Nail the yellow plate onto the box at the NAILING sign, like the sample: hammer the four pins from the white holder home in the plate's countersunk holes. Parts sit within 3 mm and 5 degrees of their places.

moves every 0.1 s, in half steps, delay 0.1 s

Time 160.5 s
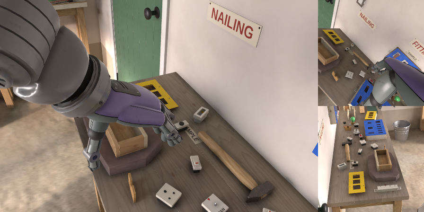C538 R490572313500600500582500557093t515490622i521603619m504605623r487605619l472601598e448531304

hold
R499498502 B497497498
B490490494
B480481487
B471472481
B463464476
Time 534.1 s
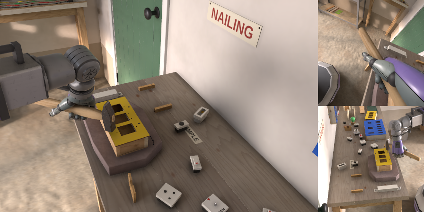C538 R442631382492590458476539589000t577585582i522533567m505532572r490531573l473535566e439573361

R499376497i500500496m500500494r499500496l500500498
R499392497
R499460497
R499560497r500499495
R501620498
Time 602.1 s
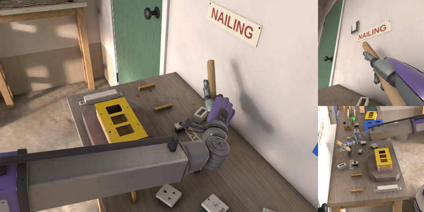C538 R543627413484547587561436547000t576588580i522533571m505530568r488526556l474527548e514618347

R498506499498500499500
R499506497
R499506497
R499506497
R499496497
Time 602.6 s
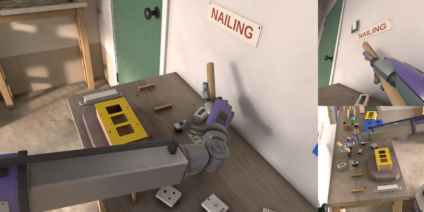C538 R543629413484547587560435546000t576588580i522533571m505530568r488526556l474527548e514621347

hold
hold
hold
hold
hold
hold
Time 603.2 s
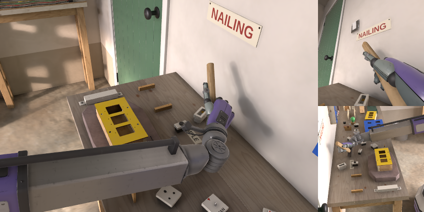C538 R543629413484547587560435546000t576588580i522533571m505530568r488526556l474527548e515621347

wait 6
R498494499
hold
hold
hold
R497496498497494505500
R497498498497488512500
R499498497495482518500
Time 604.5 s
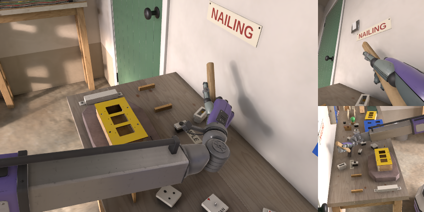C538 R543629413481547586561437548000t576588580i522533571m505530568r488526556l474527548e515620347

R499498497496478521500
R499496497497478519500
R499498497496484517500
R498498499496490509500
R498498499498496503500
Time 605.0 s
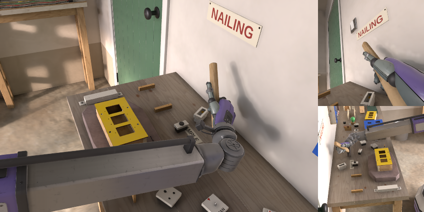C538 R542629413461544581562448558000t576588580i522533571m505530568r488526556l474527548e524620347

hold
R499496497
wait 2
Rt511489499i499498494m500499495r501499498l500500499
Rt519481498
Rt520479497
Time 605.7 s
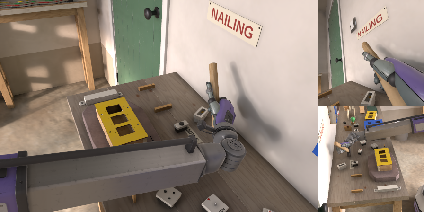C538 R542629413459543580562448559000t580584580i522533571m505529568r489526555l474526548e524620347

Rt518478496
Rt516477494i500500495
Rt514476493
Rt512475491r500500501
Rt510475490
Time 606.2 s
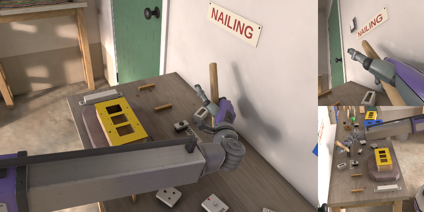C538 R542629413460544580562448559000t608549572i522532568m505529565r489525554l474526547e524620347

Rt508474490
hold
hold
Rt496512505i500498503m501501509r503500510l504500508
Rt497512506i500498502m501502510
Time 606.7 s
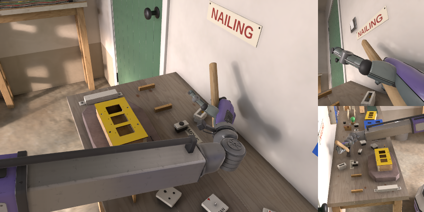C538 R542629413460544580562448559000t617520561i522532568m505529565r489525555l474526547e524620347

Rt496512506i501497502m501502510r501500510l503500508
Rt496512505i501498502m500500506r498501510l498500508
Rt495512505i500498503m500498503r498502510l498500508
Rt495512504i499499504m499498502r499502510l498501508
R498498499504500501500t496508502i499500505m500498503r500503510l499502508
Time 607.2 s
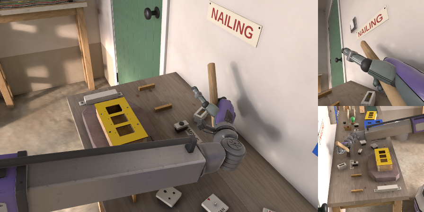C538 R542629413460544580562448559000t611541570i522528572m506529577r490526572l475526561e524619347

Rt502496498i499500505m500498503r500504510l499502508
Rt504489496m500499504r500505510l500503508
Rt505488495i500500501m500499503r500505509l500504508
Rt503491496r500506509l500504508
Rr500507509l499504508
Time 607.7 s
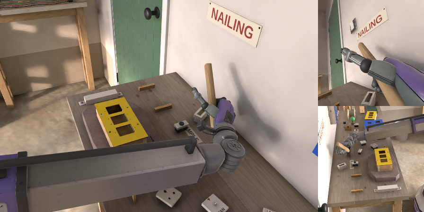C538 R542629413459542581562447558000t613535568i521528578m505527582r490532587l475531574e524620347

Rt501498499r500507509l499505507
Rr499508508l499505507
Rt500501500r499508508l499506507
Rt500501500r500509507l499505506
Rt500499500r500509507l499504505
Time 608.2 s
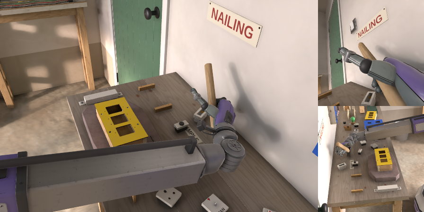C538 R542629413459542581562447558000t614532566i521528577m505527582r489544600l474538585e524620347

Rt500499500r499510507l499503504
Rr499510506l500502503
Rr499510505l500502503
Rt500501500r500508504l500502503
Rr500506504l500502503
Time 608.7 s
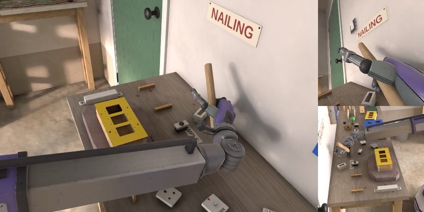C538 R542629413459542581562447558000t614532566i521528577m505527582r488559610l473542591e524620347

Rr500504503l499502503
Rr500504503l499502503
Rt500499500r500504503l499502503
R498500496495502504500r500504502l500502503
R498500492489506509500r500504502l500502503
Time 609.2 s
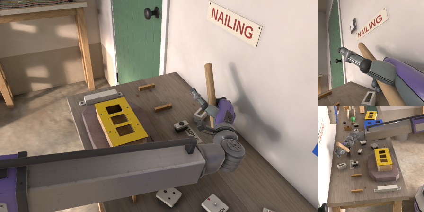C538 R542629413459542581562447558000t614532566i521528577m505527582r488566615l472546596e524620347

R496502488485512516500r500504502l500503503
R495500482481514521500t500501500l499503503
R493498481481516526500t501497499i499500501m500501502r500503502l499503503
R495494478482516527500r499503502l499503502
R494490477485514526500t502490496i499501503m500502505r499503502l499504502
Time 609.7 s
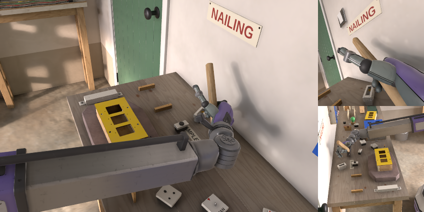C538 R541630410460547579575468557000t614531566i521528578m505527583r488572618l471550601e519615345

R493488474489512524500t502489495l499504502
R495486475496508521500t502488495i499501503m500502505
R497486476501506520500t502491496i499500503m500501504l500502502
R498484474504506519500t501493497i499500503m500501504l500502502
R498484474503506517500m500501503l500503502
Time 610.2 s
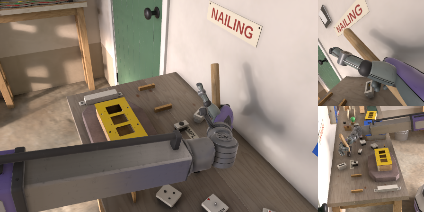C538 R540627404458543580584487552000t617516560i519529582m505529590r487574620l470555604e516610341

R495484478505504515500l499504502
R497488483504504512500t500498499l499505501
R498492489t500498500l499505501
Rt499498500l499504501
Rt499499501
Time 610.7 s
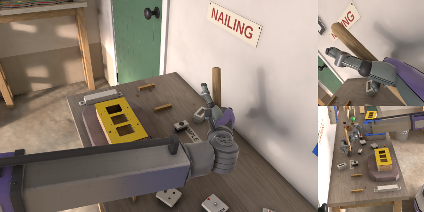C538 R540624400457536583587494549003t617512558i519529583m505530592r487574620l469561606e514608336

R498498499500500500500t499500502l500502501
Rt499501503l500503501
Rt500502503
Rt500503502l499504500
Rt501503500l499505500
Rt501502499
R498496496501500503500t501500497l499501500
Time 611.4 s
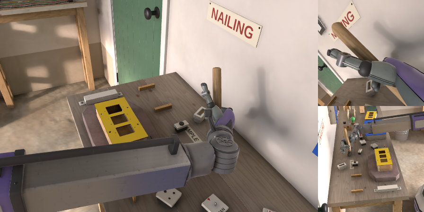C538 R540624400457536583587494549000t617515561i519529583m505530592r487574620l468569607e514608336

R498492489506502506500t501498496l500501500
R499490483508504510500t501493494
R500488478508506513500t500494496
R501488477510506514500t499495499
R501488477510506514500t497500504
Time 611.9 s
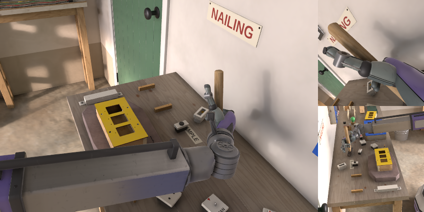C538 R540623397457529585589498546006t618509555i519529583m505530592r487574620l468570607e514609334

R501490477510506514500t495505510
R500488478511506512500t495505511
R499488476513506509500t497503509
R499488476517504507500t498505505
R499490476518504505500t500506501
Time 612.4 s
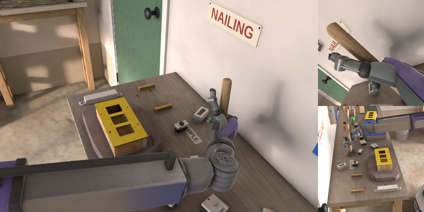C538 R541620391459516590591503542002t613513567i519529583m505530592r487574620l468570607e512611328

R501490477518504505500t503504497
R500492478517504504500t505498492
R499492480515504503500t504495491
R498492484511502502500
R498494492506502502500
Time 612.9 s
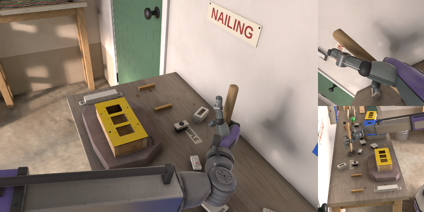C538 R541618387461501592592500539001t617514560i519529583m505530592r487574620l468570607e511616324

hold
hold
Ri500500504m500502506r500504500l499500500
Ri500499503m500507510r501514500l500512499
Ri501499503m500508510l502512499
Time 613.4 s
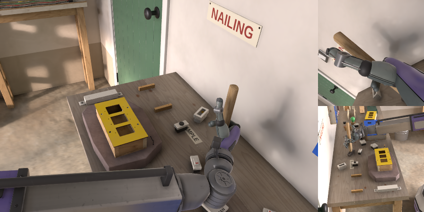C538 R541617386462500592592500538003t617512558i519529586m505531595r487576620l468571607e510617323

Ri502506509m500508509r501514500l502512498
Ri502506509m500509509r500509500l501510497
Ri501507509m500510508r500507500l499508498
Ri500508508m500510508r500506500l499508497
Ri500508508m500511507r500506500l499508497
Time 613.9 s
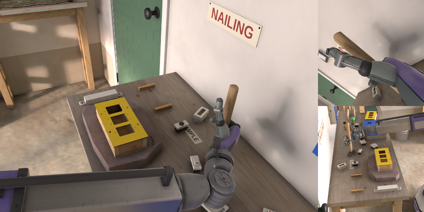C538 R541617386462500592592500538013t617512558i521535596m505546610r488594620l469589604e510617323

Ri500509508m499511507
Ri499509507m499512506l499504498
Ri500510507m500512505
Ri500510506m500513505
Ri500511506m500513504
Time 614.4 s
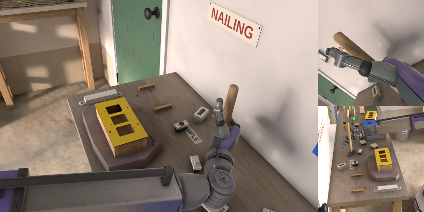C538 R541617386462500592592500538029t617512558i521549608m505563620r488600620l467596601e510617323

Ri500511505m500513503
Ri500511504m500514502
Ri500509503m500514502
Ri500507503m500514501
Rm500512500
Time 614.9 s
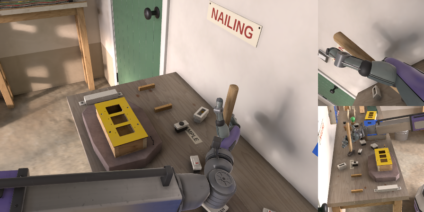C538 R541617386462500592592500538048t617512558i521565615m504585624r488600620l467596601e510617323

Ri500503502m500510499
Ri500503502m500508498
Ri500504502
Ri500504502
Ri500504501
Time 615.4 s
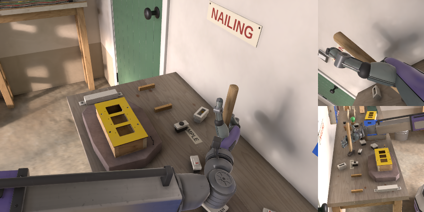C538 R541617386462500592592500538057t617512558i521571619m504598623r488600620l467596601e510617323

Ri500504501
Ri500504501
Rt501501499i500503501
Rt501501498i500503501
Rt501501498i500503501
Ri500503501
Ri500503501
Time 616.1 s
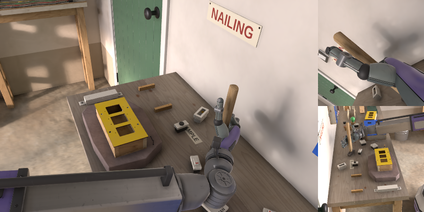C538 R541617386462500592592500538061t618513556i521579621m504599623r488600620l467596601e510617323

Rt500500499i500504501
Ri500504500
Ri500505500
Rt501500499i500505500
R499496497t501500498i500503500
R503492488t501500499i500503500
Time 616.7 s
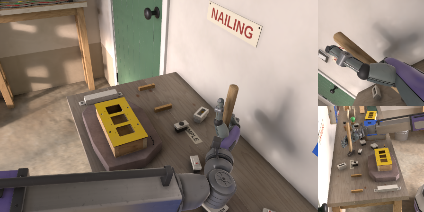C538 R541617386462500592592500538065t619513555i521587622m504599623r488600620l467596601e510617323

R507488476t500499501i500503500
R510480463t499499502
R512476456t499498503i500503500
R516472451i500504500
R517472444t499500501i500504499
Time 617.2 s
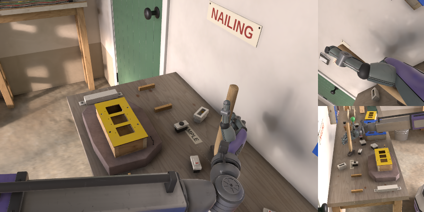C538 R543614379462500592592500538068t618512556i521591622m504599623r488600620l467596601e512614318

R516466436t500500501i500505499
R511460426i500504499
R492454421497500498500t500501499
R467456423491500496500t499500500
R435462436484500492500
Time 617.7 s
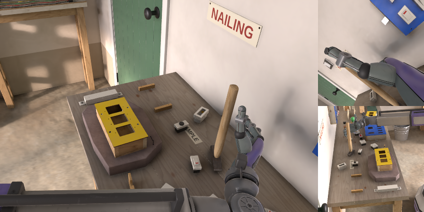C538 R545605362462502593593500538071t618512557i521597621m504599623r488600620l467596601e514607304

R409468450479498488500t500501499
R400474466474498488500t501502497
R403476477470498487500
R416480493467498485500t501501498
R430484504465496484500t501500498
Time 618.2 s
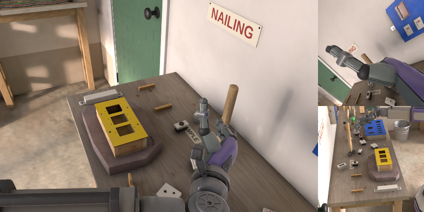C538 R524599352463524590592500538070t618514555i521598621m504599623r488600620l467596601e494592294

R442486515465496484500
R450488522465498484500
R455488525463498483500t500499501
R457490529463498483500
R458490527465498484500
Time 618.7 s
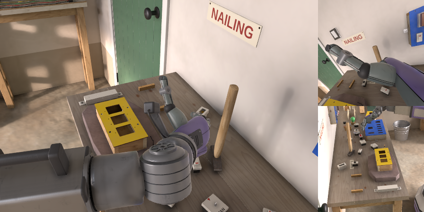C538 R511598356467555577592499540070t619513554i521598621m504599623r488600620l467596601e479577300

R457490529465498484500t500499502
R458490527465498484500t499499502
R459492530465498484500t499499502
R457494532465498484500t499499502
R456494534465498484500t499500501
